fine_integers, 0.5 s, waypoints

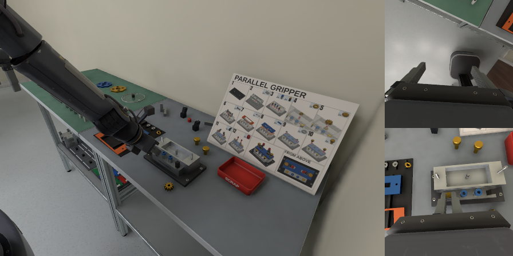R 538 -247 56, 56 -16 -81, -28 -96 0, 11. L 434 297 230, 0 0 -100, 0 -100 0, 110. Base. Camera 93 -574 494, 78 33 -53, 41 -91 4
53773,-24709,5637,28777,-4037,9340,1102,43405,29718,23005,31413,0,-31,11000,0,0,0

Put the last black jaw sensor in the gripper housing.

53770,-24692,5482,28859,-4082,9306,2602,43415,29712,22994,31420,-1,-53,11000,3,-4,0
